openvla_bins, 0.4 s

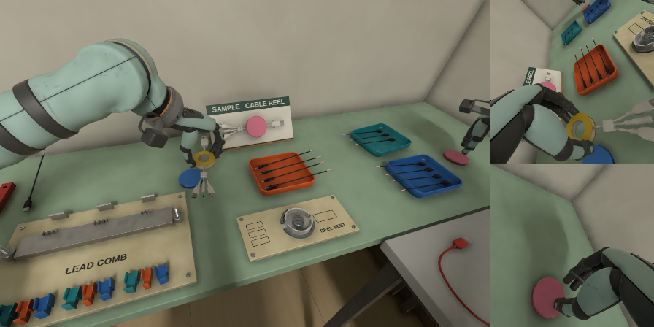R 542 -42 554, -1 74 67, 64 -51 58, 22, tips 13 22 105, 18 56 105, 4 56 105. L -79 -12 441, -3 74 68, -78 41 -48, 37, tips 12 -14 104, 18 -63 105, 3 -63 105. Base. Camera 368, 3 -74 -67

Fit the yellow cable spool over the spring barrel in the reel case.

128 128 128 128 128 128 68 128 128 128 128 128 128 128 128 128 150 137 119 127 170 167 71 128 128 128 128 128 128 128 128 128 128 128 128
